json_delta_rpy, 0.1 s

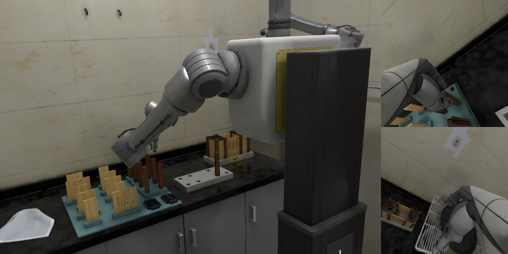R 634 -480 533, 0 0 -100, 99 -14 0, 104, tips 9 -10 133, 25 112 135, 7 113 135, -11 113 131. L 719 141 185, 0 0 -100, -100 1 0, 16, tips 15 -28 134, 16 -73 135, 7 -47 80, -11 -43 71. Base. Camera -608 692 647, 84 -48 -25, -51 -86 -5

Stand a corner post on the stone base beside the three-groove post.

{"left": {"position": {"x": 4.1, "y": 8.3, "z": 0.2}}}
